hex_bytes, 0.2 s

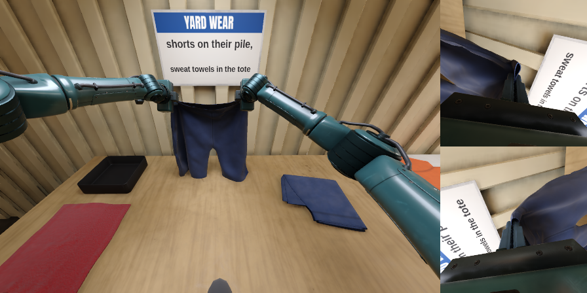R 97 174 658, -5 43 90, -1 90 -43, 3. L -201 179 654, 5 44 90, 1 -90 44, 3. Base. Head 0 32. Camera 1422, 0 53 85, 100 0 0

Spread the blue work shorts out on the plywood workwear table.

7F098777E796801804FE57FE67D77584E7F57E7FFF800800800800800
